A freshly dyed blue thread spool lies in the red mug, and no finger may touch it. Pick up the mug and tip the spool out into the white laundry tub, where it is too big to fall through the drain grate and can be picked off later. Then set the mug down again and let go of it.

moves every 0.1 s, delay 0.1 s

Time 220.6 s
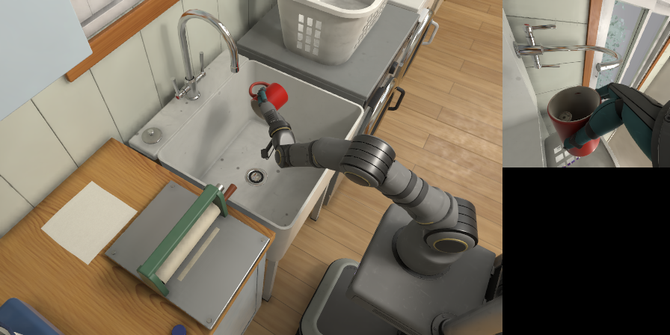C556 R512705451511540591443427538070t511496605i518580607m504578606e556648354

R499506504507503479500t502543498
R499505503507503480500
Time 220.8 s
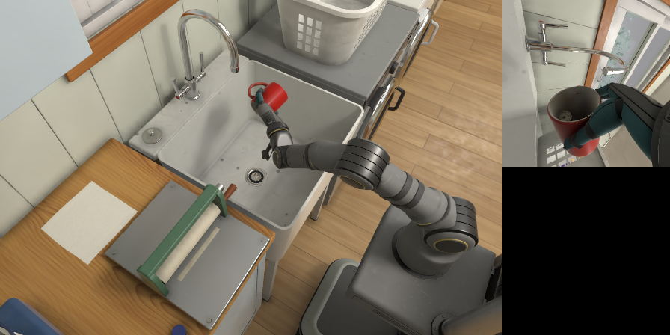C556 R512707452517534593434434536070t511496605i518580607m504578606e555651354

R499503502505503482500
R499502501504502486500
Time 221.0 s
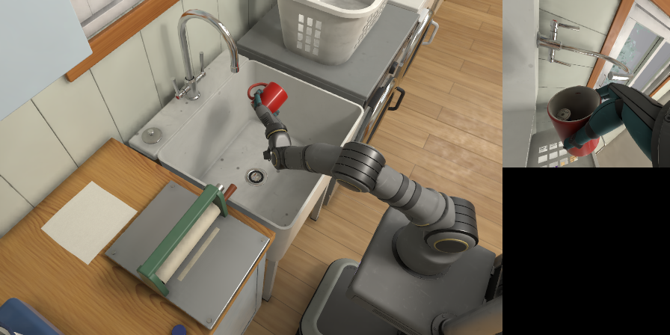C556 R512708452523527593427441535070t512496605i518580607m504578606e553653354

R500501500503501490500
hold
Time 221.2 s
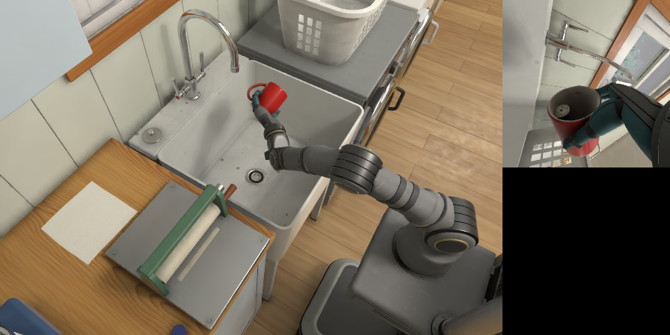C556 R512708453526523594423447535070t512496605i518580607m504578606e553654353

R501499500501500498500
hold
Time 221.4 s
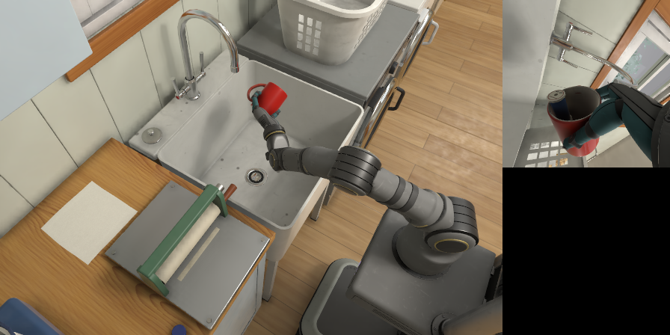C556 R512708453527521594421448534070t512496605i518580607m504578606e553654353

hold
hold
